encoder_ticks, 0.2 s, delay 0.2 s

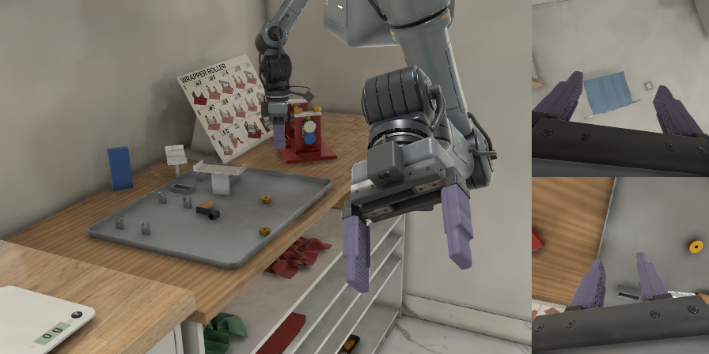R joints 84 101 -138 127 -42 -27 109, 155 -438 971, 0 0 -100, 12 99 0, 42. L joints -20 0 66 134 0 -70 -10, 161 702 1208, 19 82 -54, -77 47 44, 94. Torso joints 625. Base. Camera 331 1212 1499, -8 -93 -35, -99 10 -4
3008,3198,479,3489,1566,1735,3293,42,1821,2047,2800,3573,2050,1250,1935,94,625,0,0,2048

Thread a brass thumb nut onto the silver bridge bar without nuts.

2882,3008,533,3492,1627,1676,3261,42,1822,2046,2801,3573,2048,1251,1935,94,626,0,0,2048
